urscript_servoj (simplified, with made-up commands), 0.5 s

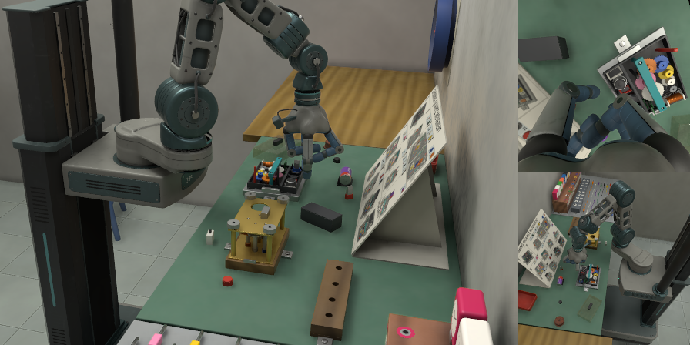R joints 32 -70 4 131 5 44 -68, 439 71 68, 5 -4 -100, -23 97 -5, 28, tips 0 -22 158, -23 0 98, 0 24 158, -21 0 124. Torso joints 535. Base. Camera 650 -1205 617, -23 89 -40, 97 26 2
servoj([0.5555, -1.2247, 0.0711, 2.2851, 0.0890, 0.7740, -1.1945])
rq_move(211)
set_thumb([0.000, -0.022, 0.158])
set_index([-0.023, 0.000, 0.098])
set_middle([0.000, 0.024, 0.158])
set_ring([-0.021, 0.000, 0.124])
set_torso([0.535])
set_base([0.000, 0.000, 0.0000])

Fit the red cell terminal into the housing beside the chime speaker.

servoj([0.6255, -1.0940, 0.2136, 2.1068, -0.0145, 0.6762, -1.7162])
set_base([0.000, 0.000, 0.0001])
